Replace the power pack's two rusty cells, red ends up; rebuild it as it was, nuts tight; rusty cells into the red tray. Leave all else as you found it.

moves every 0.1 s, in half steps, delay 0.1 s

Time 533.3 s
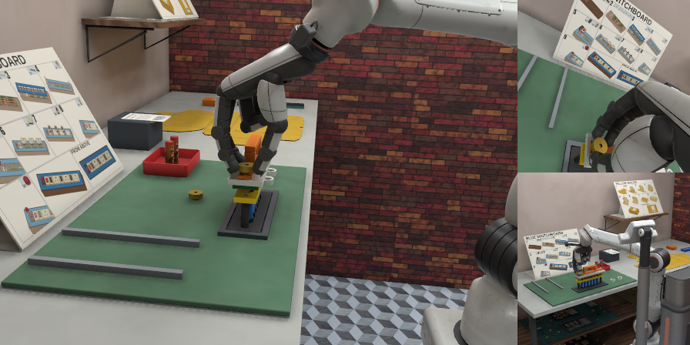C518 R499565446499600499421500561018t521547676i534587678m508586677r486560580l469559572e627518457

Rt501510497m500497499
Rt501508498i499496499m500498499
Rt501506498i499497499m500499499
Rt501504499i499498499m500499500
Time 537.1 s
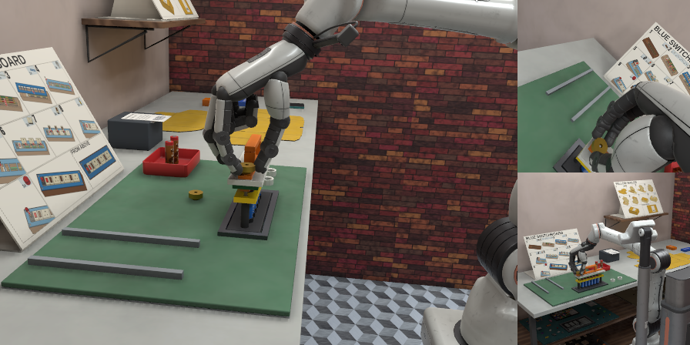C518 R499565447501600498400501499017t521547676i534587678m509586677r486558584l470558575e634518456

R500498500503562500500t502512497m500496499
R500498500503566500500r499502498l500501498
R500498500501576499500
R499498501501574499500r499502499
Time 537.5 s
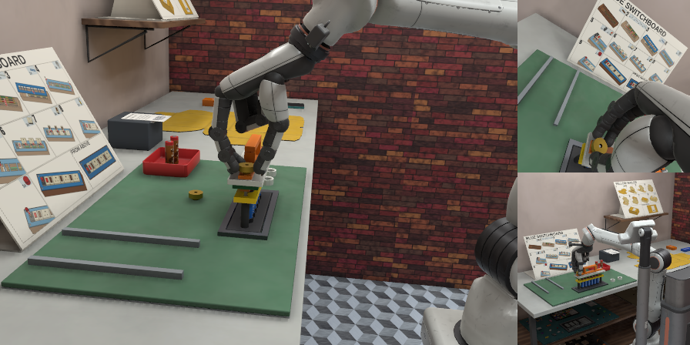C518 R499565446500600499412501548018t521547676i533587678m509586677r486560580l469559572e630518457

R499498501501546499500t502511497i499494498r500502499
Ri499495499
R501498501501502499500t502510497m500497499
hold
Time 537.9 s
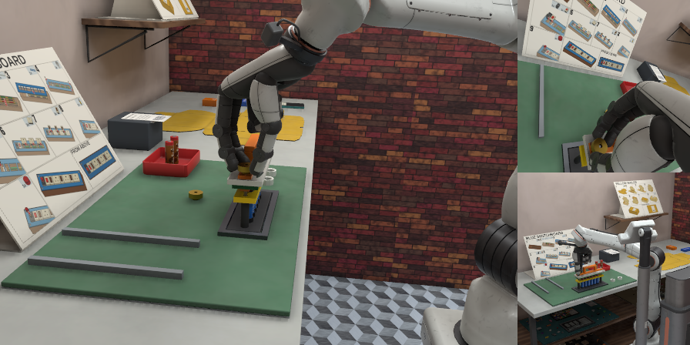C518 R499565446499600499429500570018t521547676i533587678m509586677r486561580l469560572e625518456

Rt501509498
Rt501507498i500497499m500498499
R500500503500496500500t500502500i500499500m500499500
R500500503500486500500t500500499i500501500m500501500
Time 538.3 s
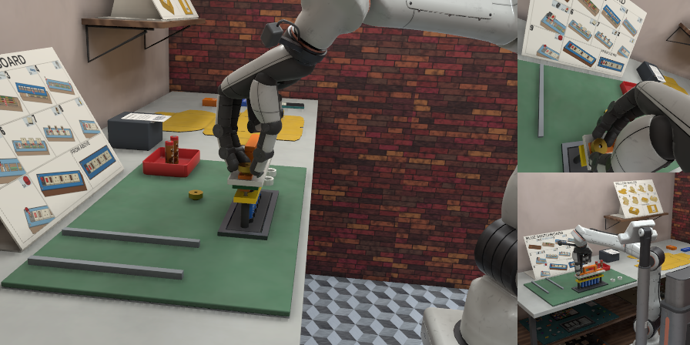C518 R499565446499600499428500570019t521546676i534587678m509586677r486561580l469560572e625518456

R501498501501458499500t500499500i500502500m500502500
R501498501500430500500t500499500i500503500m500503500
R501498501499424501500t500498500i500503500m500503500
R501498501499432501500t500498500m500503500
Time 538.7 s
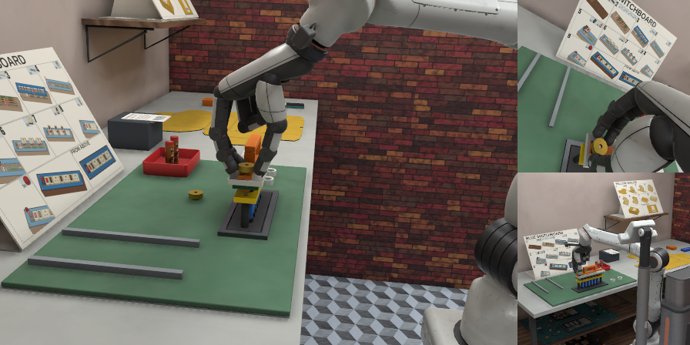C518 R499565446501600500405501533024t522544677i534590678m509589677r486561580l469560572e632518457

R501498501499438501500t500498500m500502500
R503498503497438503500r500499502l500499502
R503498503497438503500m500501500r500500505l501496504
R500498503499438501500r500498505l500498506
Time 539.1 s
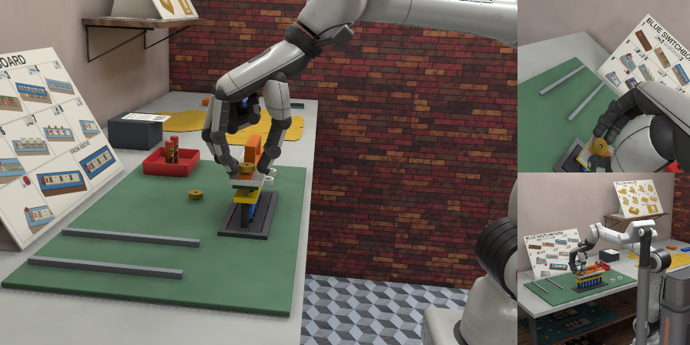C518 R499565447501600500401501485027t522542677i534591678m509591678r486561582l469558574e633518455

R499498501499438501500r500497509l501499504
R500498500497438500500l501499508
R501498501497436500500r500498506
R501500501499436499500r500500503
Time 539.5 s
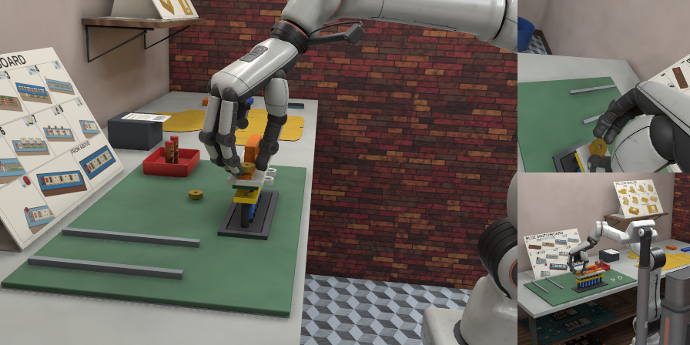C518 R499565447500600501423501436028t522542677i534591678m509591678r486557592l470555583e624518455

R500500500499456499500r500500503
R500500500l500500501
hold
hold
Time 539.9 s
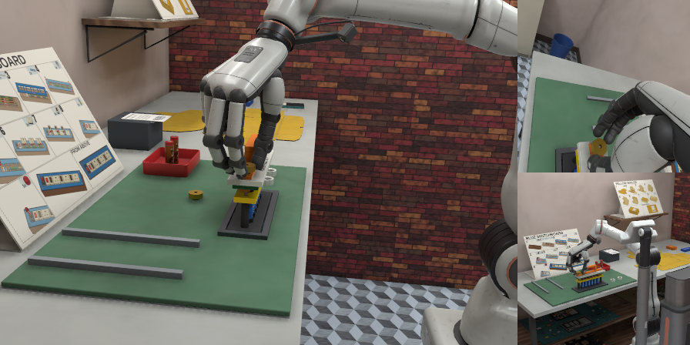C518 R499565447501600500432501427028t522542677i534591678m509591678r486557594l469555585e618518456

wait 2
Rt500504500i500496500m500496500
R503498500499502501500t500505500i500495500
R503498500499506501500m500496500
R501498501500512500500t500507498i499497499m500498499r500500498l501500499
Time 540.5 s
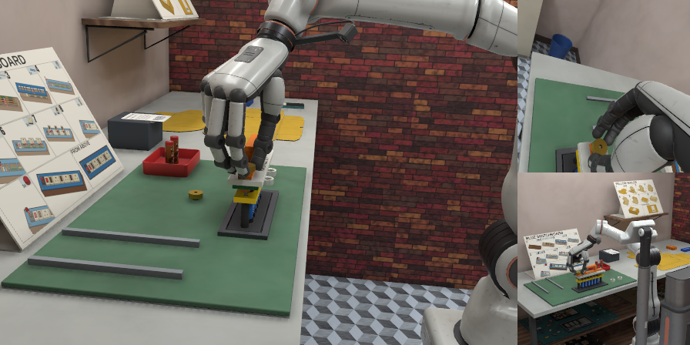C518 R499565447501600500429500429021t521545677i534587678m509587678r486557594l469555585e619518456

R501500501500532500500t501514496i499494498m500495498r500500496l501501496
R501500499500554500500t502516495i499493497m500494497r500500496
R501498499501562501500r500500496l501501496
R500496500501562501500t502516496i499492498m499494498r500500496l501501496
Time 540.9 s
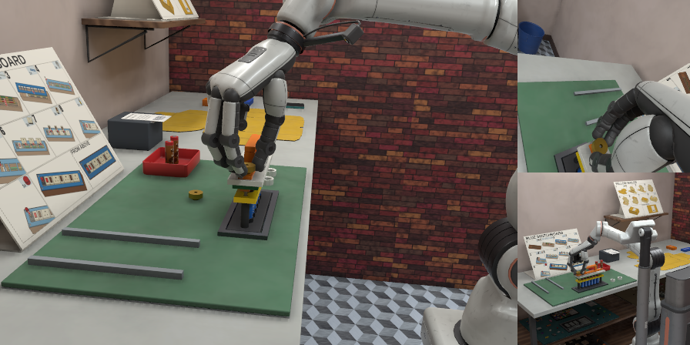C518 R499565447501600499407501462018t521547676i534587677m509586677r486557589l470557580e627518455

R500498500501560501500t503517495r500500496
R501498499501558501500i498491498m500493498r500501496l500501497
R501498499501560501500t502514496i498492498m500494498r500501496l500501497
R500498500501562501500t502512497i498493498m500495499r499501496l500501497
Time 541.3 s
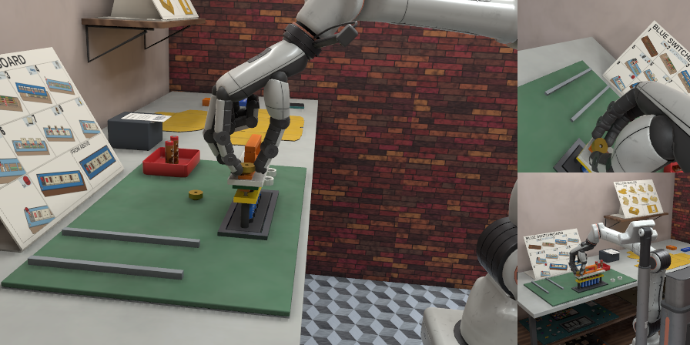C518 R499565446501600499400501501017t521547676i534586678m509586677r486558584l470558576e634518456

R500498500501562501500t502510497i499495498m500497499r499501496l500501497
R500500500503564500500t502509498
R500500500501572499500t501507498i499496499m500498499r500502498l500501498
R499500501501578499500m500498499
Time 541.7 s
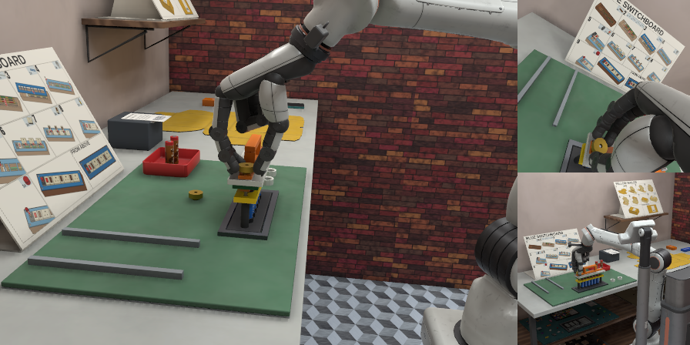C518 R499565446499600499413500550018t521547676i534587678m509586677r486559580l469559573e631518457

R499498501501556499500r500502499
R499498501503524497500t501507498
hold
hold
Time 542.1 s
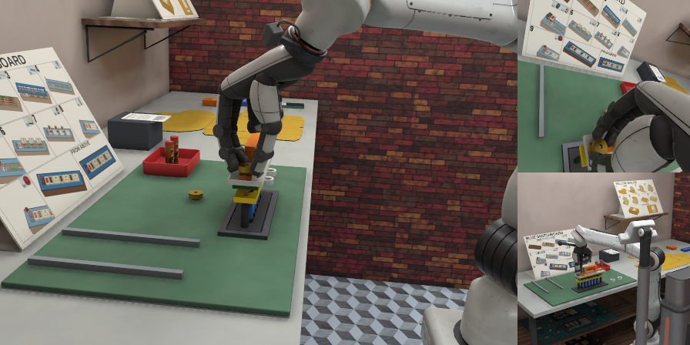C518 R499565446499600500429500571019t521546676i533586678m509586677r486561580l469560572e624518456

R501500501500494500500i500497499
R501498501500486500500t501503500i500499500m500499500
R501498501500458500500t500499500i500501500m500501500
R501500501500430500500
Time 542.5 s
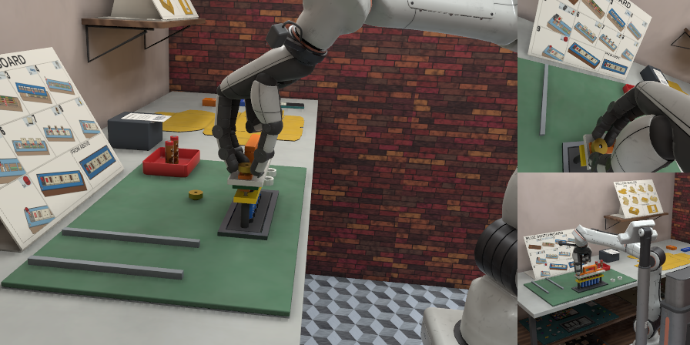C518 R499565446501600500415501552020t522545677i534587678m509587677r486561580l469560572e628518457

R503498503500424500500t499498500i500502500m500502500
R501498501499434501500t499498500i500503500m500503500
R501498501497438503500t500497500m500503500
R501498501497440503500t500498500
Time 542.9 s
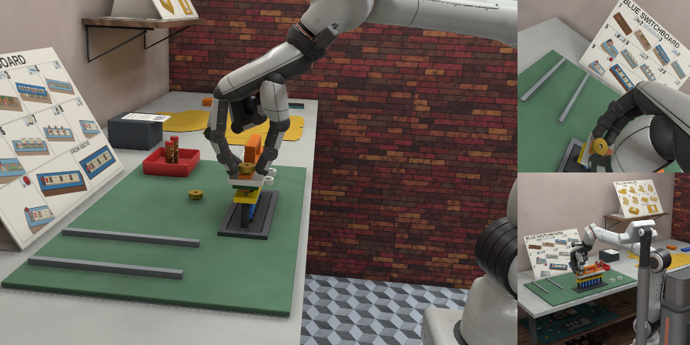C518 R499565446501600500400501504026t521542677i534590678m509590677r486561580l469560572e633518456

R501498501499440501500i500502500r500498503l500499502
R501498501499438501500m500501500r500499505l501497507
R500498503499440501500i500501500r500499505l500498505
R500498503499440501500r500498509l501497505
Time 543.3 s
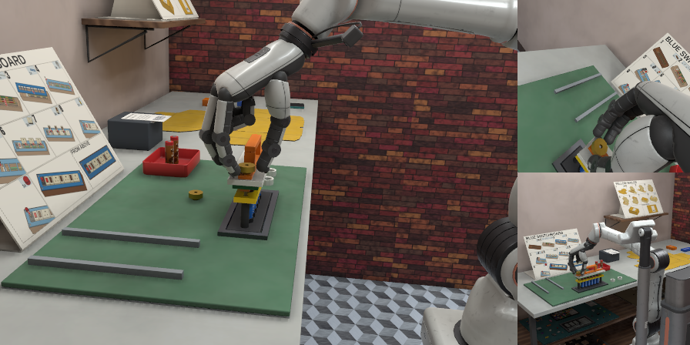C518 R499565447500600501409501459028t521542677i534592678m509591677r486559585l469557578e630518455

R501500501497436500500l501497504
R501500501499436499500r500499507l501498504
R500500500499452499500
R500500500497478497500l501501502
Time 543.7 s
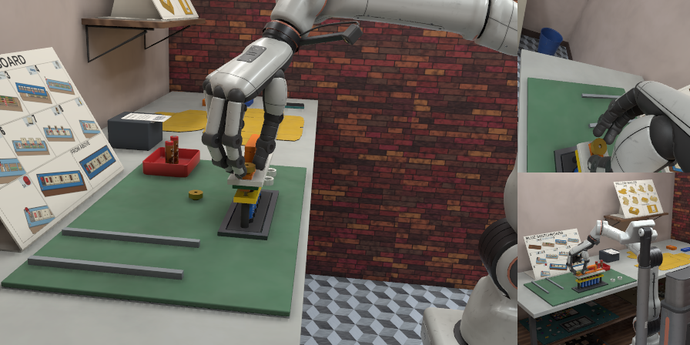C518 R499565447500600501431500428028t521542677i534592678m509591677r486557593l470554582e619518456

hold
Rl500501502
R503498500
hold
hold
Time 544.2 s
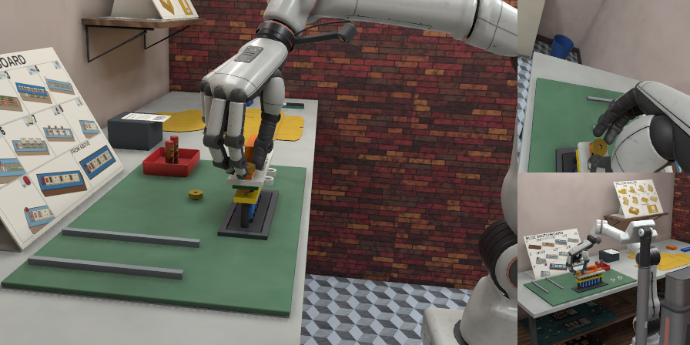C518 R499565447501600500432501426028t521542677i534592678m509591677r486557594l469556584e618518456

R503500500
hold
R503498500
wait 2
R501498501501502501500t500503500i500496500m500498501
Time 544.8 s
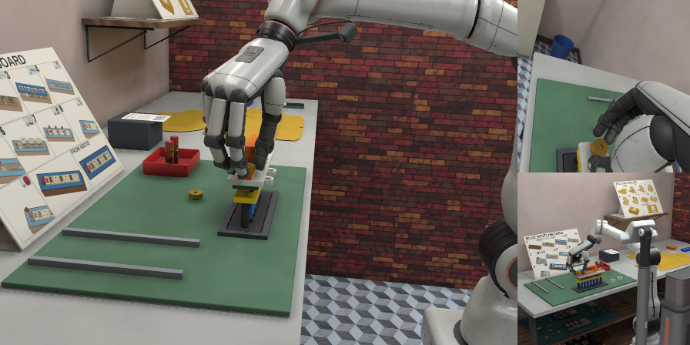C518 R499565446501600500432501427028t521542677i534592678m509591677r486557594l469556584e618518456

R499498501t500505500i500495500m500496501
R499498501500506500500i500495500m500496500
R501500501500512500500t500504499i500498499m500498499
R501500501499532501500t501511497i499496498m500497498r500500497l501500497
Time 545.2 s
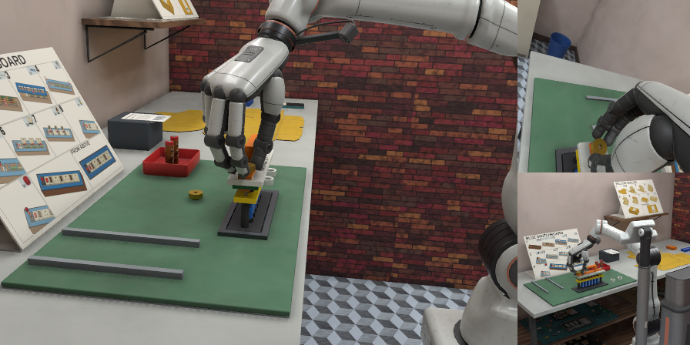C518 R499565447501600500428501430021t521545677i534587678m509587678r486557594l469556584e619518456

R500500500499554501500t502516495i499493497m500494497r500500496l501501496
R501498499501562501500t502516495i499493498r500500496
R501498499501562501500t503518495i499492498m500493498r500500496l501501496
R501498499501562501500t503518494m500493497r500500496
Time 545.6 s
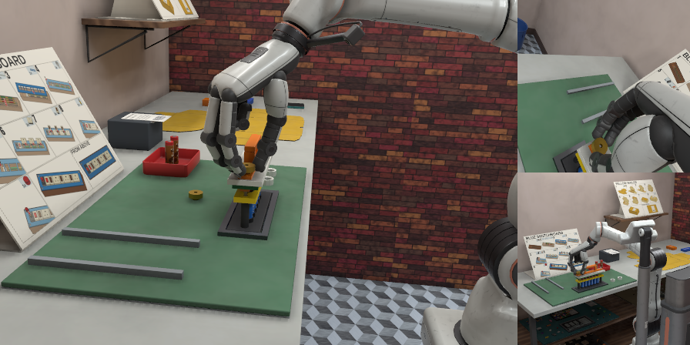C518 R499565447501600500405501467018t521547676i534586677m509587677r486557589l470557580e630518455

R501498499501560501500i498491497r500500496l501501497
R500498500501560501500t503516495r499501496l500501497
R499498499501560501500
R500498500501560501500i498492498m499494498r500501496l500501497
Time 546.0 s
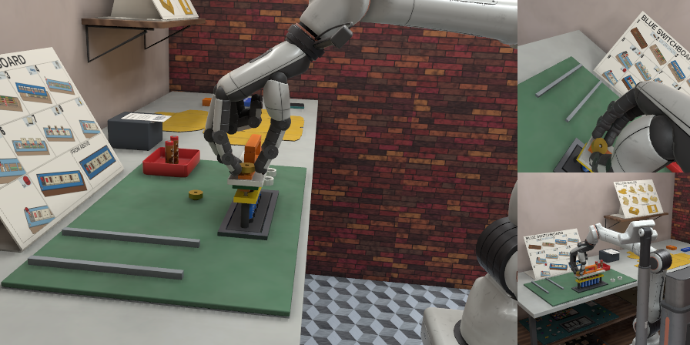C518 R499565446501600499401501513018t521547676i534586677m509586677r486558584l470558576e634519456

R500498500501564499500
R500498500501574499500t503517495r500501497l500501497
R499500501503578500500
R499498501503556500500t503516496r499502498
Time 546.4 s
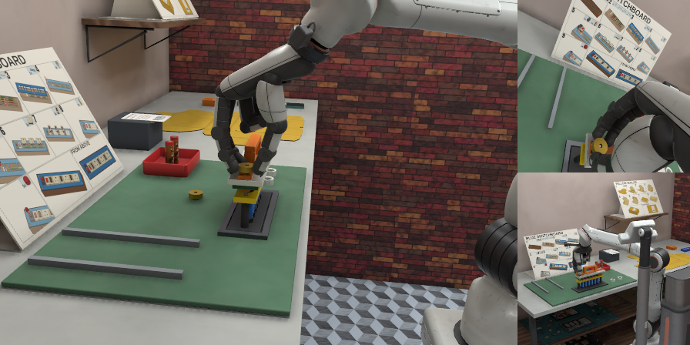C518 R499565446499600499425499566018t521547676i533587678m508586677r486559580l469559572e628518457

R499498501501524499500t502515496m500495498
Ri499492498r499502499
Rt502513496i499493498m500496498
R500498503501500499500t502512497i499494498
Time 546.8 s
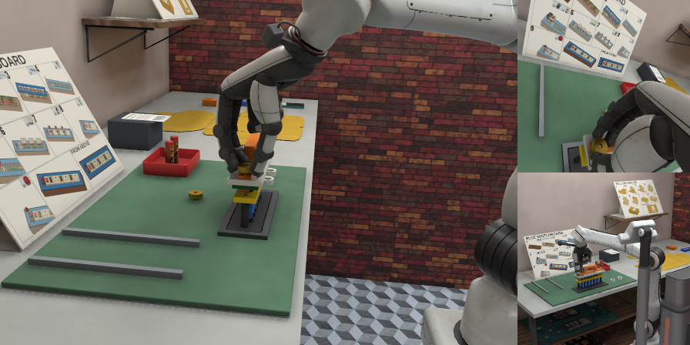C518 R499565446499600500429500570018t521547676i533587678m508586677r485561579l469559572e625518456

R500500503501498499500t501505499i500497499m500498499
R501500501501492499500t499500500i500501500m500501500r500499500
R501498501500466500500t500499500
R501500501500436500500t500499500i499502500m500502500
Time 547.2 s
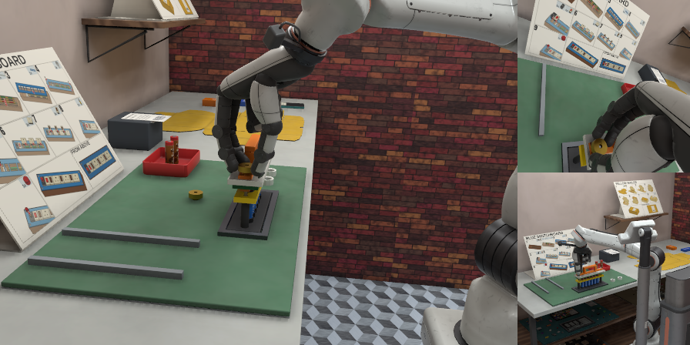C518 R499565446501600501417500556022t521544677i533588678m508587677r486560580l469559572e627518457

R503498503500426500500t500498500i500502500m500503500
R501498501499432501500i500503500
R501498501497436503500t500498500r500500501l500499501
R501496501497438503500m500501501r500499506l501498505
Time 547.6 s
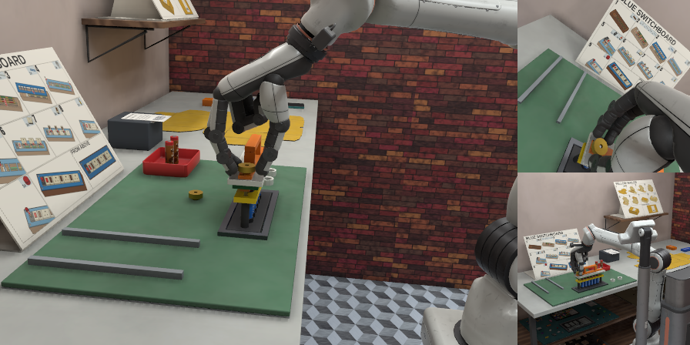C518 R499565446501600501401501513026t521543677i533591678m508590677r486559580l469559572e633518456

R503498503499440501500m500501501r500499505
R501498501499440501500t501499500m500501501r500498510l501498508
R501498501499440501500r500499507l500499505
R500498503499440501500r500499506l500500504
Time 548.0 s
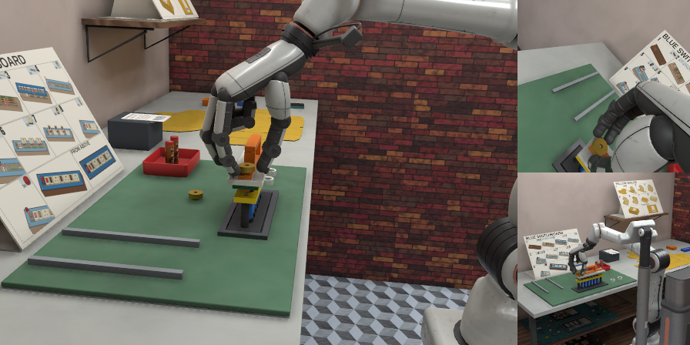C518 R499565447500600502407501462028t521541677i533591678m508591678r486557591l469556581e630518455

R500498503497436500500r500500503l501500502
R500498500497434500500m500501500r500500502l501500502
R500500500497446500500l501500502
R501500501499470499500r500500501l500499502
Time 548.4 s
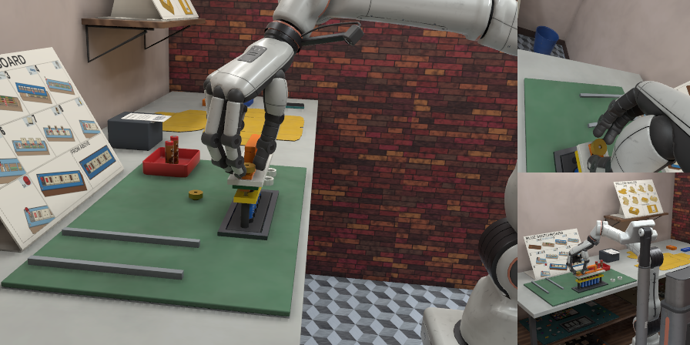C518 R499565447499600501430500429028t521541677i533591678m508592678r486557593l470556583e620518456

hold
hold
Rl501500500
R500498500499502499500t500504500i500496500m500495500
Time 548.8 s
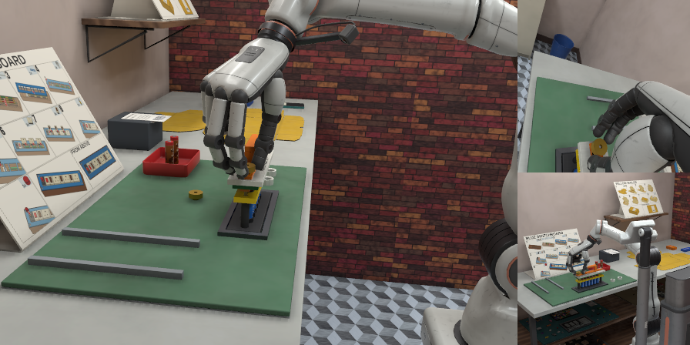C518 R499565447500600500433500426029t521541677i533591678m508592678r486557594l469555585e618518456

R500498500499504499500t500505500i500495500
R501500501499506499500m500495500
R501500501500506500500t500505498i500499499m500499498r500500499l500500499
R501498501500516500500t501511496i499497498m500497497r500500496l500500496
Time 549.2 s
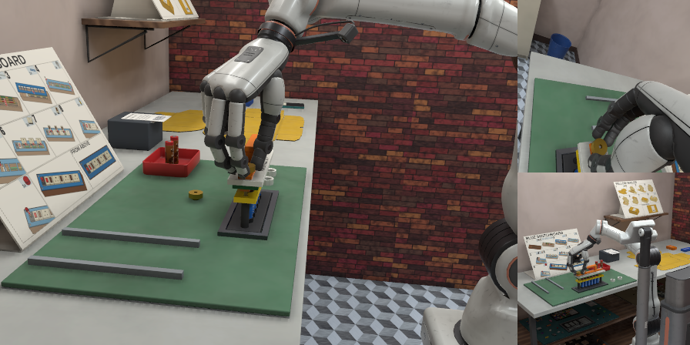C518 R499565447501600500430500429021t521545677i533587678m508587678r486557594l470555584e618518456

R503498500500540500500t501513496i499495498m500496497l501501496
R501498499500558500500t502517495i499492498m500493498r500500496l501501496
R501496499501564501500t503527491i498487496m500488496r500500496l501501496
R501496499500562503500r500500496
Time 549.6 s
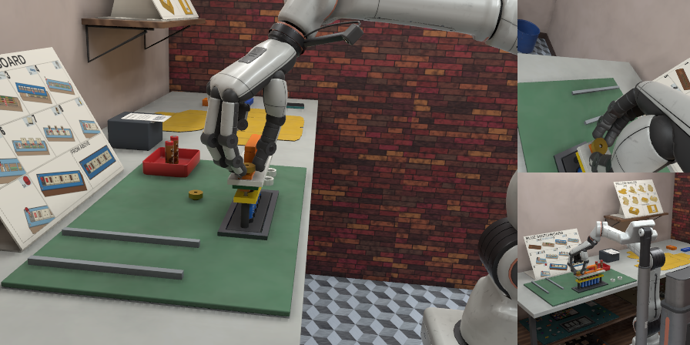C518 R499565447502600499408501460018t521547676i533586677m509586677r486557588l470556579e628518455

R501498499500560503500t504527491i498487496r500501496l500501497
R501498499501560501500t504524492i498488496m499490496r500501496l500501497
R500498497503562500500t503522493i498489497m499491496r500501496l500501497
R500498497501560499500t503520494i498490497m499492497r500501496l500501497
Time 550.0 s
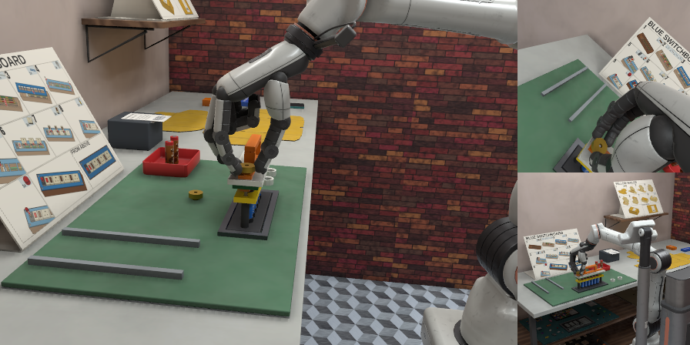C518 R499565447501600499400501505018t521547676i533586677m508585677r486558583l470558575e634519456

R500498500500560500500t503518494i499491497
R500498500501566501500t503517495i499492497m500493497r499502498l500501498
R500498500503576500500t503516496m500494498
R497498500501574499500t503515496i499493498r499502499
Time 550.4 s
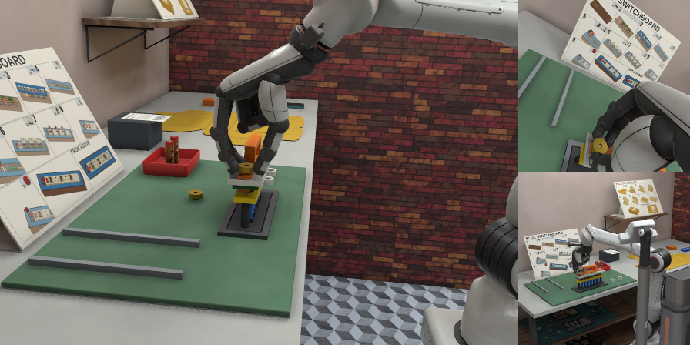C518 R499565446499600499420500560018t521546676i534586677m508586677r486560580l469559572e630518457

R497498500501546499500r500502499
R499498501501518499500t503514496
Rt502513496m500495498
Ri499494498
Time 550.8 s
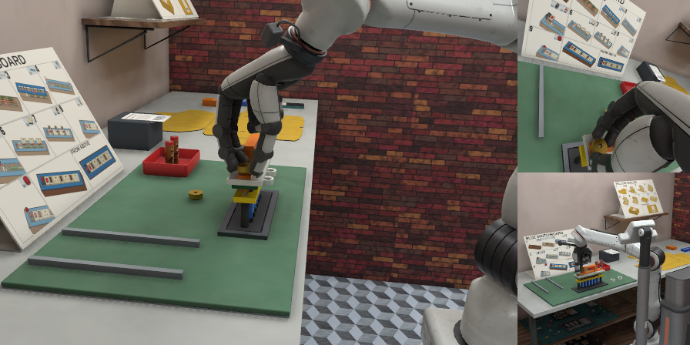C518 R499565446499600499429500571018t521546676i534587678m508586677r486561579l469559572e625518456

R500500500501498499500t501509498i499495499m500496499
R501500501501496499500t501503499i500498499m500499499
R501500501500486500500t500499500i500501500m500501500
R501500501500458500500t500499500
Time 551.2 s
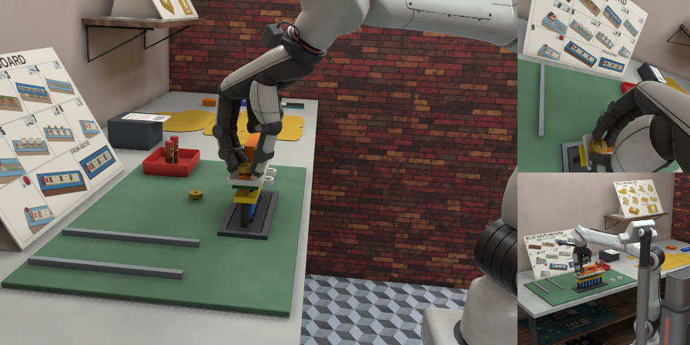C518 R499565446500600500423500564021t521544676i534587678m508586677r486561579l469559572e626518456

R501498501500430500500t500499500i500502500m500502500
R501498501499426501500t500498500i500503500m500503500
R501498501499434501500m500503500
R501498501499438501500i500501500m500502500
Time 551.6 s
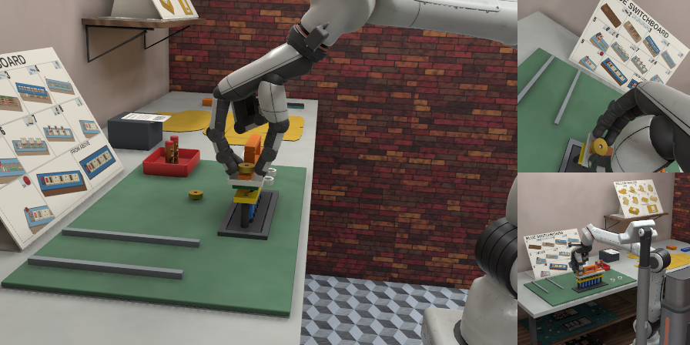C518 R499565446502600500402502522025t521543676i534590678m508589677r486561579l469559572e633518457

R503496503497438503500r500499502l500499502
R503498503497440503500t500499500i500501500m500502501r500500505
R500498503499442501500r500498505l500499506
R499498501499440501500r500495506l502496506
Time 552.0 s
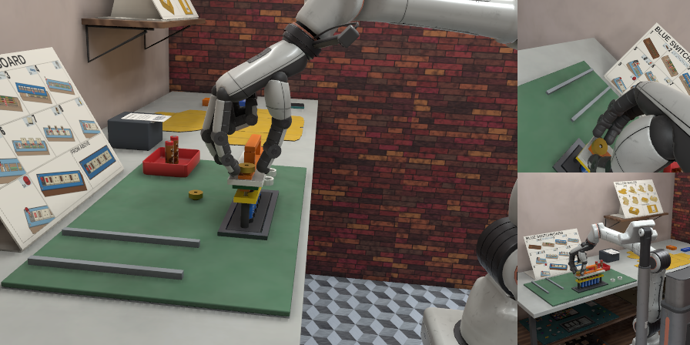C518 R499565447501600501403501476028t521542676i534591678m508591678r486560584l469558575e631518455

R501498501499438501500r500497506l501498507
R501500501497436500500r500498505l501499506
R501500501499434499500
R501500501499452499500r500500503
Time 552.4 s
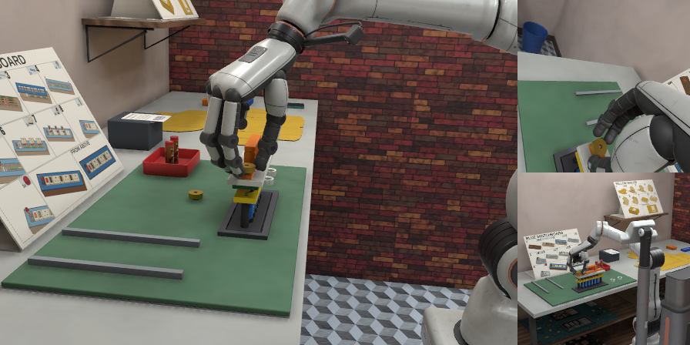C518 R499565447500600501426501433028t521542676i534591678m508591678r486556590l470556583e621518455

Rl500500501
R501498499499496499500r500501502
R500498500499500499500r500501502
Rl501500501
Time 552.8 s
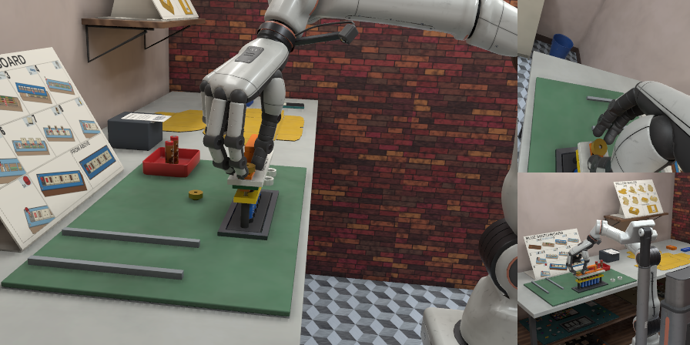C518 R499565446501600500432500427028t521542676i534591678m508591678r486557593l469556584e618518456

Rt500504500i500496500m500495500
R501498501500502500500
R501500501500506500500t500504500i500496500
R503500500500508500500t500503499i499500500m500499499r500500499l500500499
